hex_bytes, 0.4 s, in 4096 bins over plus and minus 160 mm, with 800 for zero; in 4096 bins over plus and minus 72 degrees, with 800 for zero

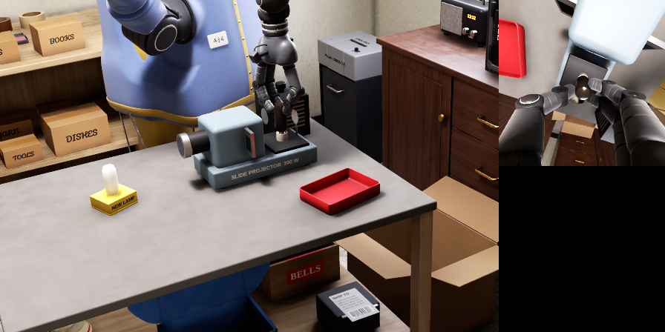R 22 676 1734, 1 100 0, -68 0 73, 19, tips 0 -22 176, 15 20 177, -15 19 178. Camera 824, -3 43 90, 100 8 0

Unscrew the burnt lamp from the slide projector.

7F28117FD7F87F9351F8B800800800800800800800800800
